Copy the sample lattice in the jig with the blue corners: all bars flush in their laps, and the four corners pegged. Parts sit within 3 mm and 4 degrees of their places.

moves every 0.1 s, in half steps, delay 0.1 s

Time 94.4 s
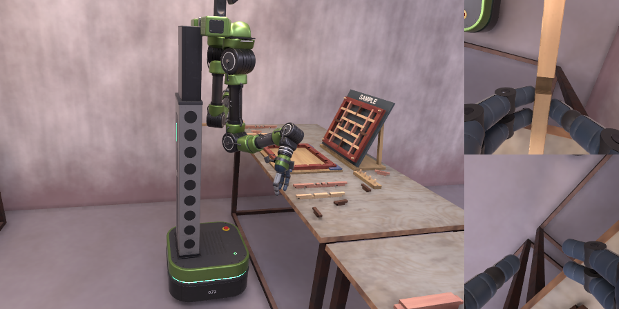C520 R556650566500600500549500587039t500471645i512527647m488527647e509624639 L492653839500600500462500592009t500513645i512487646m488487646e479624743

hold
hold
L503502499500502500500
L514500488500504500500
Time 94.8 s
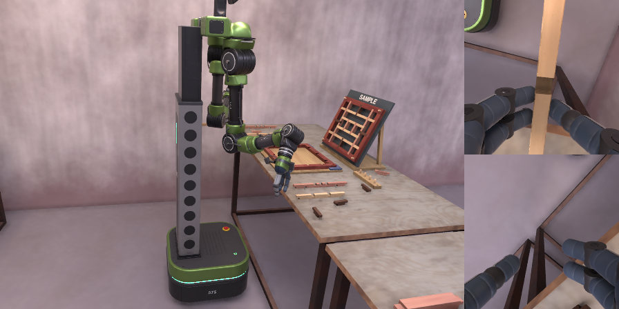C520 R556650566500600500549500587039t500471645i512527647m488527647e509624639 L493652838500600500462500592009t500513645i512487646m488487646e479624743

L536498465500514500500
L561496441498524499500
L587498415498536499500
L608498398500546500500
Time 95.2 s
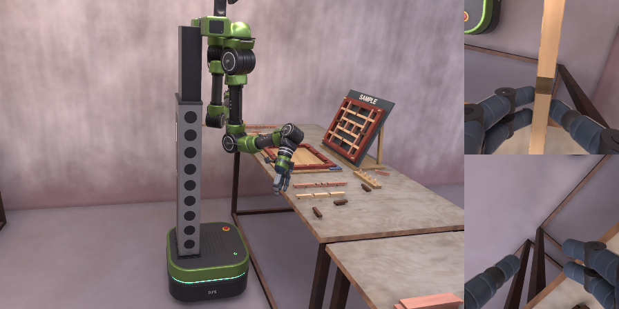C520 R556650566500600500549500587039t500471645i512527647m488527647e509624639 L500652832500600500470500595009t500513645i512487646m488487646e477623738

L619500385500556500500
L624500378500562500500
L625500377498568499500
L625500377499570497500
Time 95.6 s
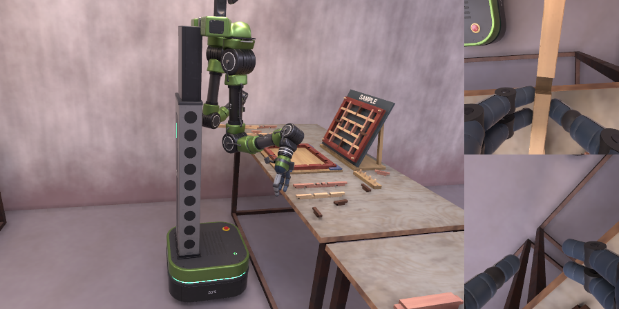C520 R556650566500600500549500587039t500471645i512527647m488527647e509624639 L520652814498600500502500600009t500513645i512487646m488487646e466621733

L625498377499572497500
L623500376499570497500
L625500377501570498500
L625500377501568498500
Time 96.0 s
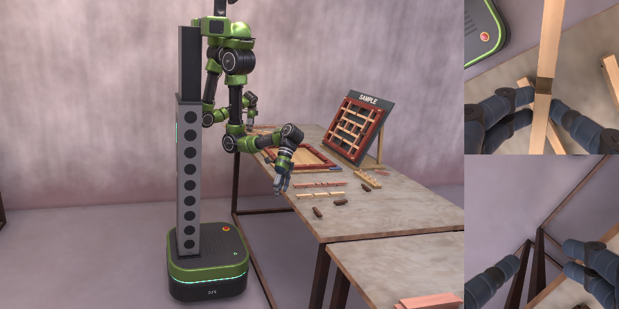C520 R556650566500600500549500587039t500471645i512527647m488527647e509624639 L541652793499600502541499591009t500513645i512487646m488487646e461621740

L626500375499564497500
L626498375499560497500
L626498375499556497500
L626498375499552497500
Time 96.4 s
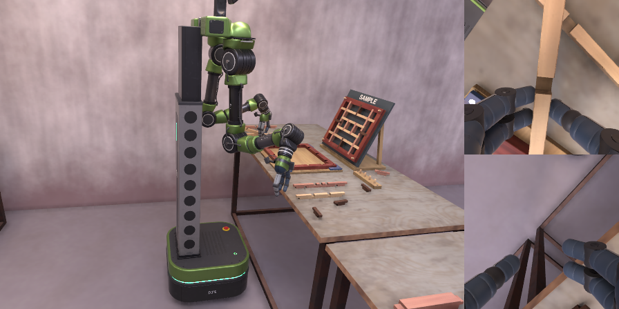C520 R556650566500600500549500587039t500471645i512527647m488527647e509624639 L562652773500600503571498570009t500513645i512487646m488487646e470623748

L624500374499546497500
L624498374499542497500
L624498374500538496500
L626498375500534496500
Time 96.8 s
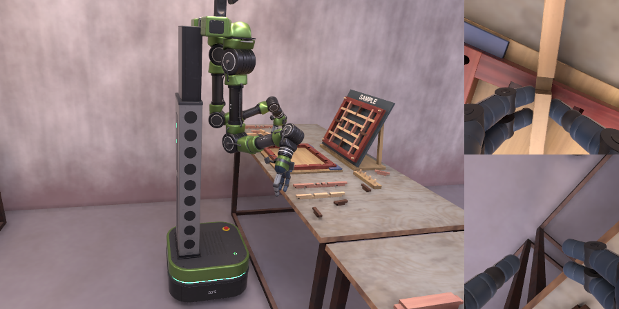C520 R556650566500600500549500587039t500471645i512527647m488527647e509624639 L583653752501600504587497549009t500513645i512487646m488487646e488624748

L626498375500532496500
L625498377499528497500
L622498378499526497500
L618500382499522497500
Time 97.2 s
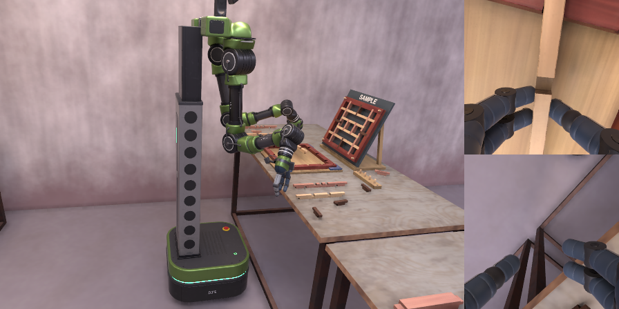C520 R556650566500600500549500587039t500471645i512527647m488527647e509624639 L604653731503600504595496532009t500513645i512487646m488487646e508620742

L604506396499518497500
L585512416499514497500
L555518445499510497500
L532522470
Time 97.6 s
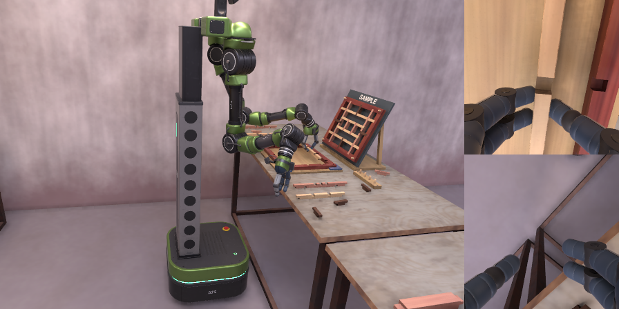C520 R556650565500600500549500587039t500471645i512527647m488527647e508624639 L621655714503600504597496522009t500513645i512487646m488487646e522613735

L514520488
L503516497
hold
hold
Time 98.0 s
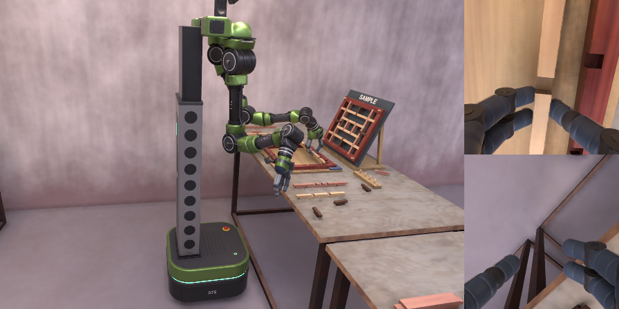C520 R556650566500600500549500587039t500471645i512527647m488527647e508624639 L624658712504600503598495521009t500513645i512487646m488487646e523613734

L499500502
hold
hold
hold
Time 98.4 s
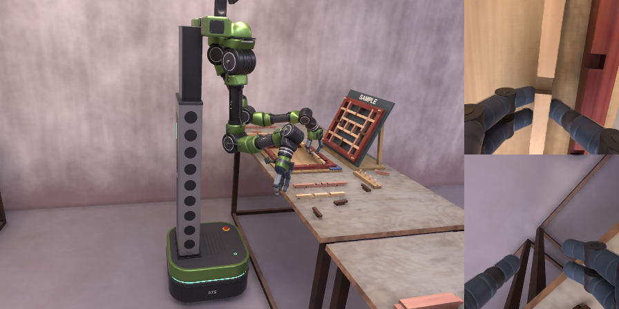C520 R556650566500600500549500587039t500471645i512527647m488527647e508624639 L624659712504600503598495521009t500513645i512487646m488487646e523613734

hold
hold
L497498503
hold
hold
L497498503
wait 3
L490498518499496497500
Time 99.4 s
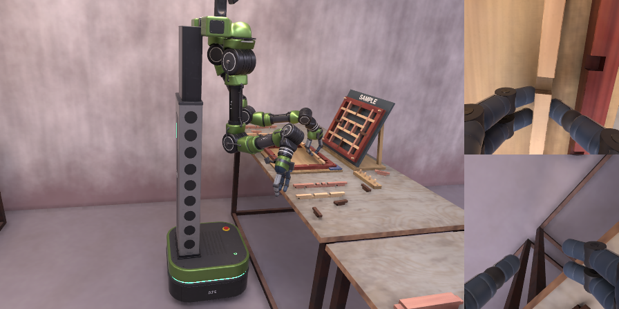C520 R556650566500600500549500587039t500471645i512527647m488527647e508624639 L624659712504600503598495521009t500513645i512487646m488487646e523613734

L487496531500494496500
L486496533
L491494522501496498500
hold
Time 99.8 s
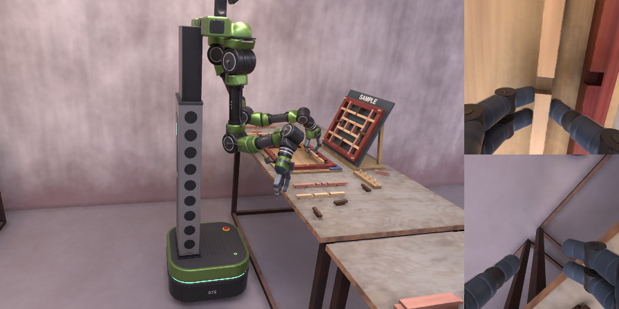C520 R556650566500600500549500587039t500471645i512527647m488527647e508624639 L623658716506600503597493523009t500513645i512487646m488487646e520614736

hold
hold
hold
hold
L499498502
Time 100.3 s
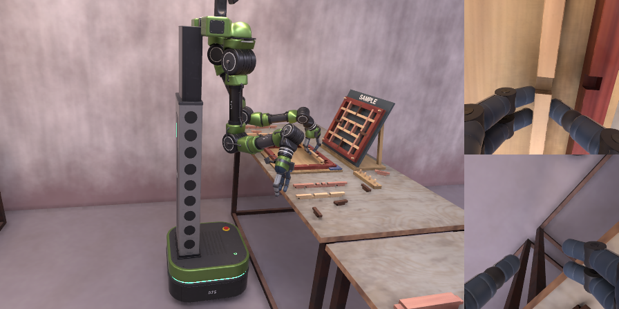C520 R556650566500600500549500587039t500471645i512527647m488527647e509624639 L623658717506600504597493524009t500513645i512487646m488487646e520614736

L499500502
L502502501t500486494i500512496
L500506500
L499506502
L497508501
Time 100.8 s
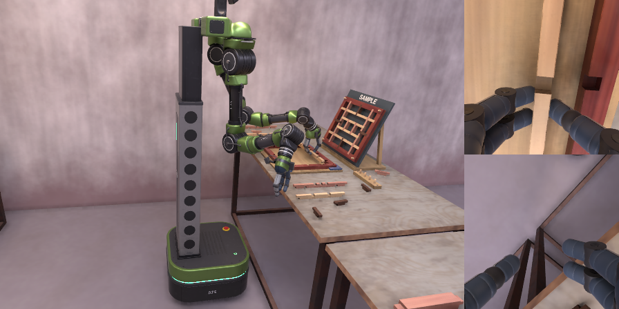C520 R556650566500600500549500587039t500471645i512527647m488527647e508624639 L623659717506600504597493524009t500513645i512487647m488487646e521614736

L499506497
L499504493
L499502493498500499500
L499504497
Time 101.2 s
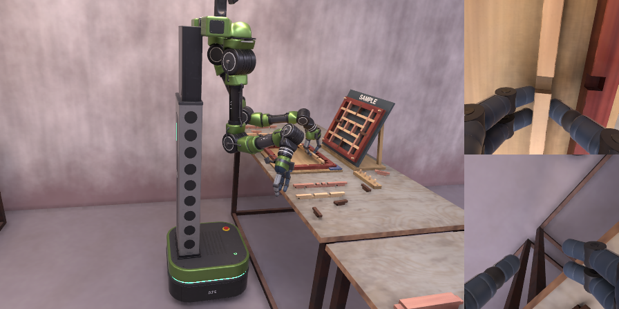C520 R556650566500600500549500587039t500471645i512527647m488527647e508624639 L623660716506600503597493524009t500513645i512487647m488487646e521614736

L498508504
L497510507
L493510506
L492510503
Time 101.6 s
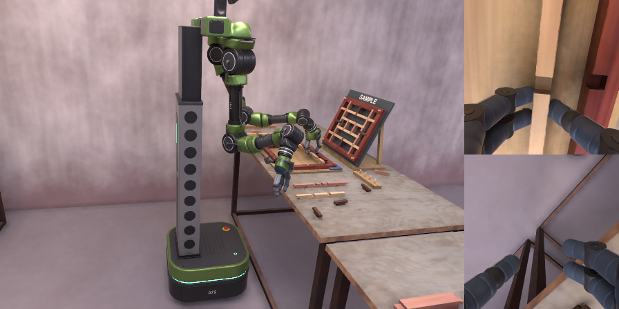C520 R556650565500600500549500587039t500471645i512527647m488527647e508624639 L623661716507600503597493524008t500512645i512487647m488487646e520614736

L490510502500500500500
L491510501499500502500
L493514501498500510500
L497514503497500518500i500513494
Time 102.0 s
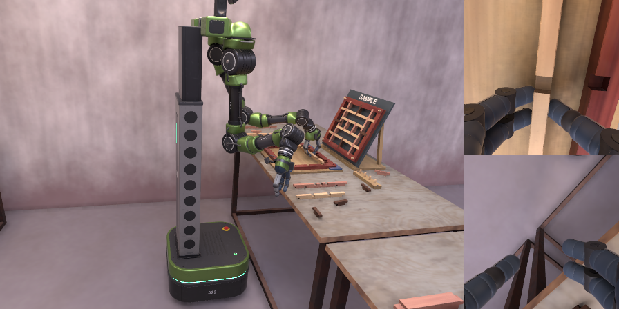C520 R556650566500600500549500587039t500471645i512527647m488527647e509624639 L623662716506600502597494524009t500513645i512487647m488487646e520615736

L500508504496500520500
L502504505496500514500
L503504503497500507500
hold
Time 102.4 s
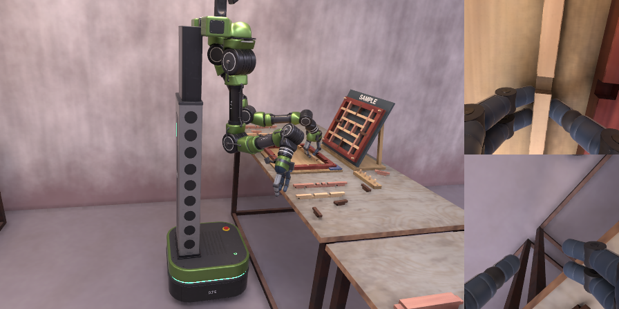C520 R556650566500600500549500587039t500471645i512527647m488527647e509624639 L623664716496600500597503524009t500513645i512487647m488487646e525612736

L500502500
L498504499500500500500
L496506498
L496504500
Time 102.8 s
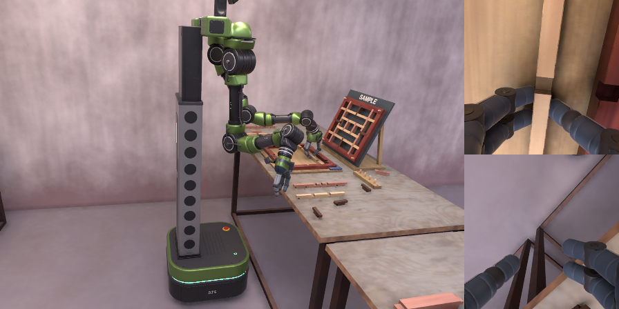C520 R556650566500600500549500587039t500471645i512527647m488527647e508624639 L623664716496600500597504524009t500513645i512487646m488487646e525612736

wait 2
Lt500493497i500506497m500506498
Lt500499500i500500501m500501500
Lt500501500i500499500m500498500
Lt500503500i500497500m500497500
Lt500504500i500496500m500496500
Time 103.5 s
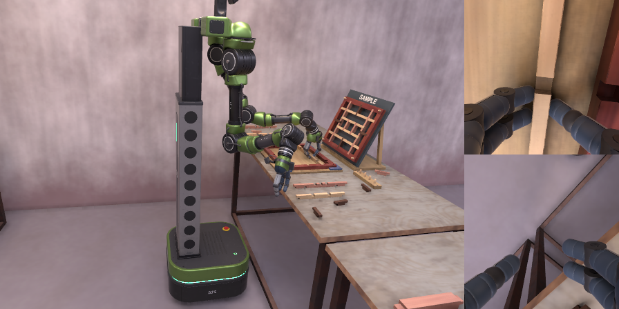C520 R556650566500600500549500587039t500471645i512527647m488527647e508624639 L623664716496600500597504524012t500514645i512485647m488485646e525612736

Lt500506500i500495500m500495500
Lt500507500m500497500
Lt500507501
Lt500506501
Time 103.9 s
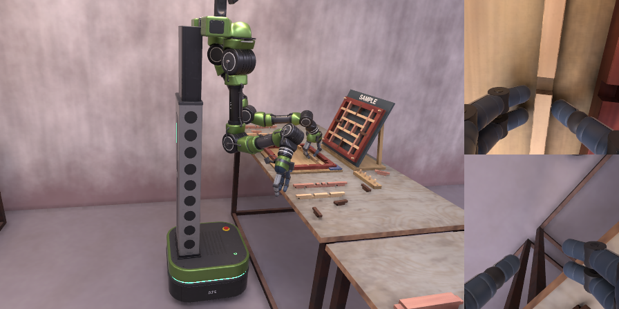C520 R556650566500600500549500587039t500471645i512527647m488527647e509624639 L623664716496600500597504524021t500519645i512481647m488481646e525612736

Lt500505501
L499496502
L499488502t500504501
L498474506500498500500
L494458510500496500500t500499500
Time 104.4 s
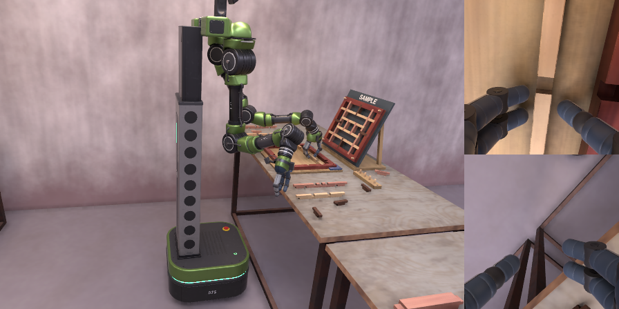C520 R556650566500600500549500587039t500471645i512527647m488527647e509624639 L623663716496600500597504524026t500524646i512480647m488481646e525612736

L483448530500488500500t500497500
L470446557500476500500
L453456591501460498500t500498500
L438470622501444498500
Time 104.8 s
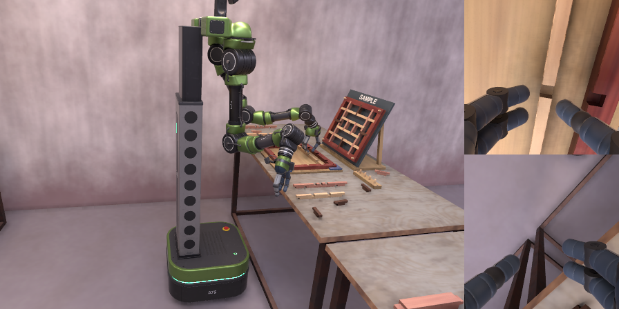C520 R556650565500600500549500587039t500471645i512527647m488527647e508624639 L619655724497600500593503535024t500521646i512480647m488481646e522614739

L426484642501434498500
L421492653500426500500
L419498659500422500500
L418500661503420499500
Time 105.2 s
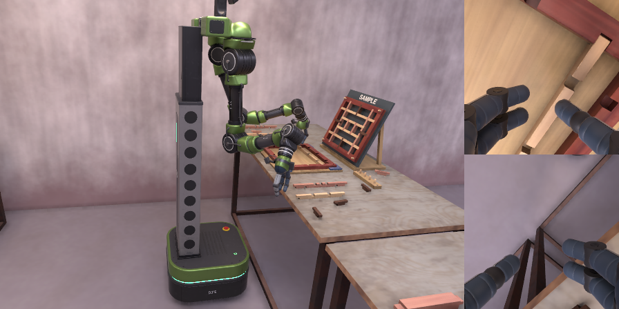C520 R556650566500600500549500587039t500471645i512527647m488527647e509624639 L606653748498600498572503570023t500521646i512480647m488481646e512619746

L418500661503418499500
L418500661504416500500
L419500659504414502500
L419500659504414502500
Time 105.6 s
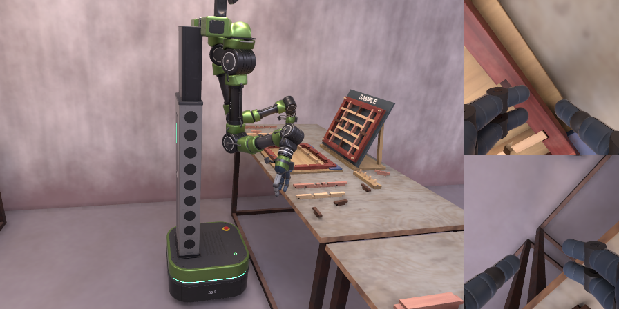C520 R556650566500600500549500587039t500471645i512527647m488527647e509624639 L593653775500600498531502595023t500521646i512480647m488481646e505621751

L423500648504418502500
L432500632504428502500
L448500600504444502500
L466500566502464501500
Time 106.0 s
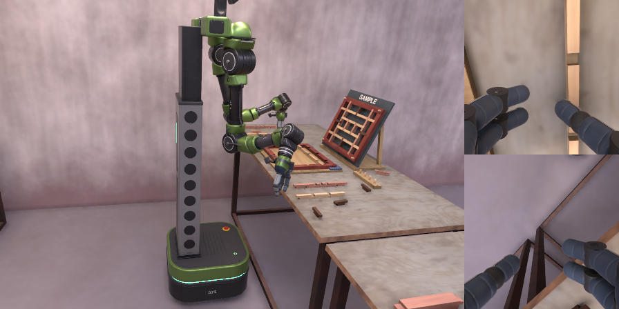C520 R556650566500600500549500587039t500471645i512527647m488527647e509624639 L581653797500600499489501599023t500521646i512480647m488481646e504621756

L481500535502480501500
hold
hold
hold
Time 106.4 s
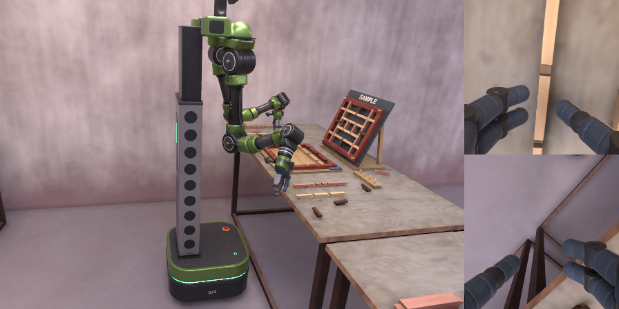C520 R556650566500600500549500587039t500471645i512527647m488527647e509624639 L579653802500600500480500598023t500521646i512480647m488481646e504621757

hold
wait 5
L498508499
L500518500
L499532502
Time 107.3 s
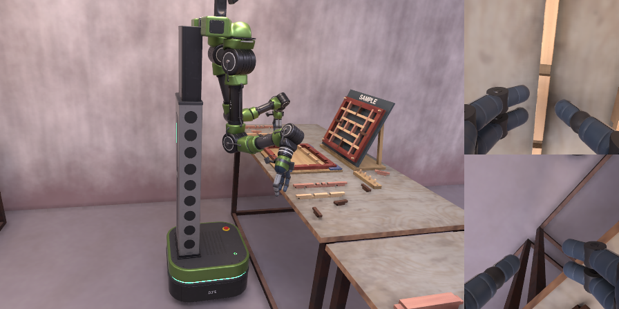C520 R556650566500600500549500587039t500471645i512527647m488527647e509624639 L579654802500600500480500598023t500521646i512480647m488481646e504621757

L498540504
L498544504
L499546502
L499542502
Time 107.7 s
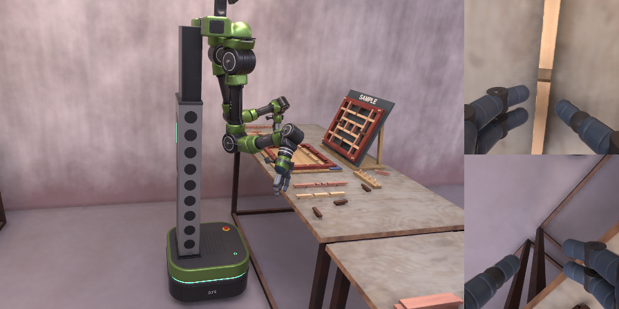C520 R556650566500600500549500587039t500471645i512527647m488527647e509624639 L580661802500600500480500598023t500521646i512480647m488481646e503621757

L497538501
L497528501
L498520499
hold
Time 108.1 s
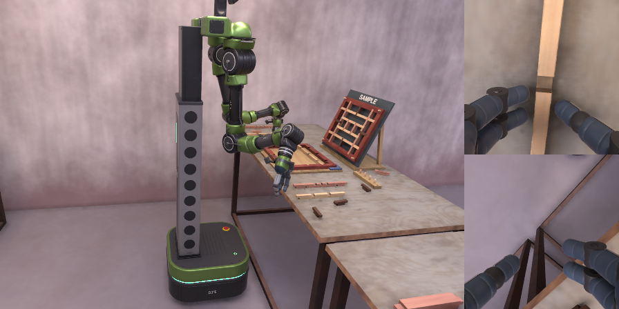C520 R556650566500600500549500587039t500471645i512527647m488527647e509624639 L579667802500600500480500598023t500521646i512480647m488481646e502621756

hold
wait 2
Lt500495500i500506500m500504500
hold
Lt500495500i500506500m500504500
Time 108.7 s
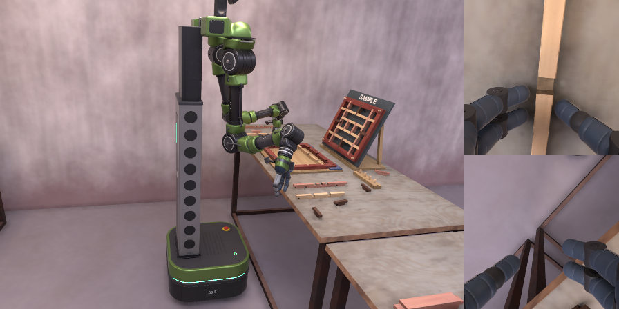C520 R556650566500600500549500587039t500471645i512527647m488527647e509624639 L580667802500600500480500598019t500519646i512483647m488482646e502621756

Lt500495500i500506500m500504500
Lt500495500i500506500m500504500
Lt500500499i500501499m500504500
Lt500500499m500502500
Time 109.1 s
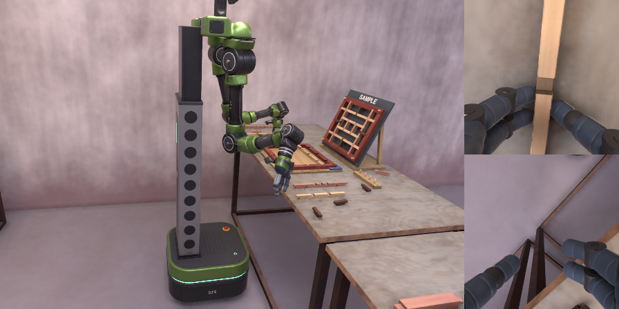C520 R556650566500600500549500587039t500471645i512527647m488527647e509624639 L580667802500600500480500598011t500515646i512487648m488487647e502621756

L497500501t500492497i500507497m500503498
Lt500486495i500511496m500507497
Lt500482493i500514495m500510496
L498494499t500484493m500511496
